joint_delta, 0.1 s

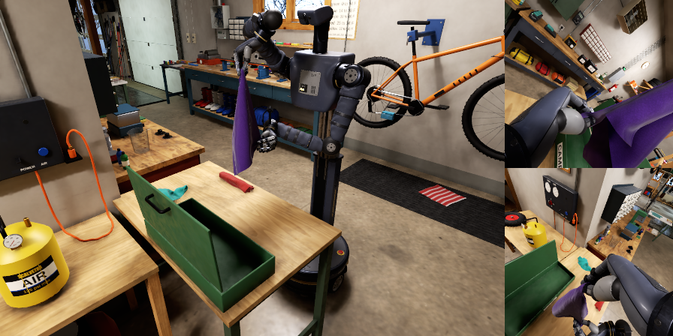R joints 128 -4 -101 62 92 -108 134, 581 23 707, 31 16 -94, 32 -94 -5, 0, tips 16 42 125, 23 52 126, 4 49 125, -13 47 122, -28 49 109. L joints 18 -1 -57 97 -74 -100 163, 527 54 403, 100 3 -5, 4 -100 4, 0, tips 15 -43 124, 22 -51 126, 6 -49 126, -13 -47 122, -28 -49 110. Torso joints 937. Base. Camera 1371 953 926, -59 -66 -46, -74 68 -2

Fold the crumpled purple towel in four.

Rt503532483i496480491m501492496r500501500l500501500 Lt505469484i497519491m499511494r500500500l500500500 B500500500
